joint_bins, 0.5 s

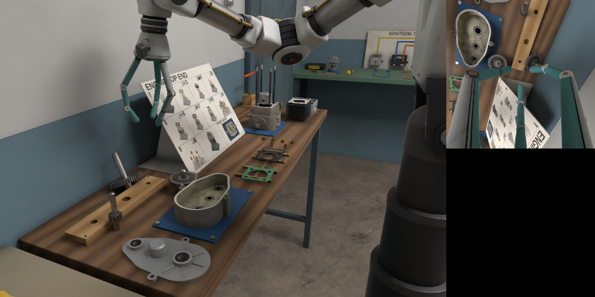R joints 51 26 -52 103 53 -106 73, 607 -102 206, 13 5 -99, 95 -29 11, 48, tips 0 -30 200, 26 15 200, -26 15 199. Torso joints 470. Base. Camera 151 615 451, 32 -87 -37, -94 -34 -1

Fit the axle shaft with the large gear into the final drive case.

150 103 108 39 129 163 67 69 128 128 128 128 128 128 128 128 128 129 128 128 128
